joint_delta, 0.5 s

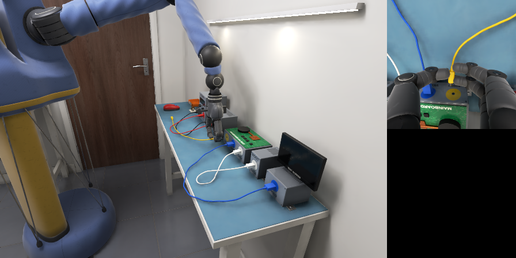R joints 113 33 115 103 42 9 91, 311 -911 41, -7 -9 -99, 73 67 -12, 4, tips 0 -14 158, 15 11 159, -15 14 160. Torso joints 720. Base. Camera -471 -1287 491, 77 48 -42, 53 -85 0

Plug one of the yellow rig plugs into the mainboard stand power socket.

R485495498489514488428496t500522485i500483490m500481489
